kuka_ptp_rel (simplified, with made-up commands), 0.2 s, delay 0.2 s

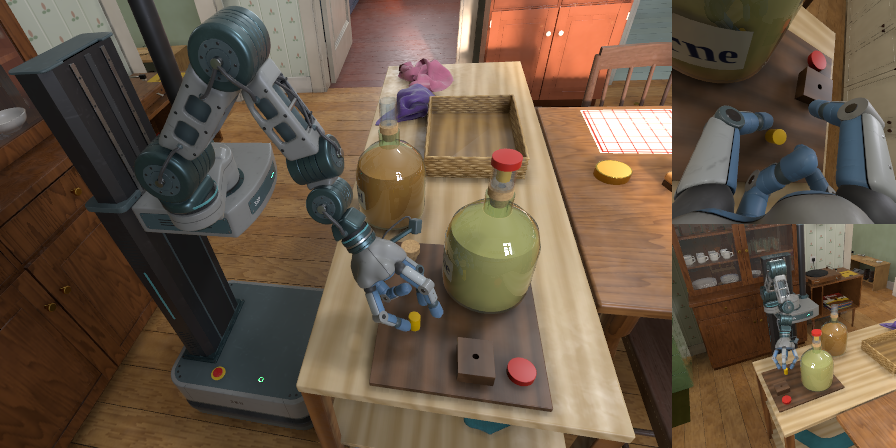R joints 70 -71 33 129 18 -19 117, 562 -248 63, 58 -28 -76, -44 -90 0, 46, tips 0 -33 157, 56 0 158, 0 33 157, 24 0 98. Torso joints 571. Base. Camera 590 -712 705, -23 71 -66, 97 21 -12

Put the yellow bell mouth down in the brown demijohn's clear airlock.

PTP_REL {A1 0.07, A2 0.09, A3 0.61, A4 -0.08, A5 -0.04, A6 -0.55, A7 0.03}
GRIP(46.5)
